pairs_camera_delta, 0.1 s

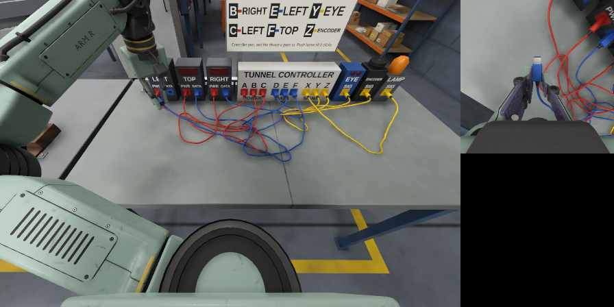R -214 -164 505, -8 54 83, 74 -53 42, 16. Base. Head 0 52. Camera 428, 0 -62 -78

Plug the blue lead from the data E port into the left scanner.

position x=-18 y=-35 z=+44 rotation rx=+0.5 ry=+12.3 rz=+16.4 grip=-16 | base forward=+0 left=+0 turn_left=+0.0
